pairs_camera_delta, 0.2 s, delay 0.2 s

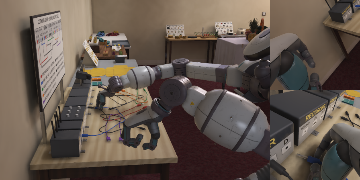R -250 129 1925, -33 93 18, -32 -29 90, 5, tips 25 39 133, 27 74 135, 9 55 93. L 16 197 938, 0 95 30, 96 9 -28, 6, tips 24 -39 133, 26 -77 135, 9 -54 93. Base. Camera 702, 0 -95 -30

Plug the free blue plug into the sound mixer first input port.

R: position x=+0 y=+1 z=+1 rotation rx=+0.1 ry=+0.0 rz=+0.0 grip=-5 thumb thumb_x=+0 thumb_y=+7 thumb_z=-3 index index_x=+1 index_y=-8 index_z=-3 middle middle_x=+0 middle_y=+0 middle_z=-2 | L: position x=+0 y=+0 z=+0 grip=-1 thumb thumb_x=-1 thumb_y=+1 thumb_z=+0 index index_x=+0 index_y=+0 index_z=+0 middle middle_x=+0 middle_y=+0 middle_z=+0 | base forward=+0 left=+0 turn_left=+0.0
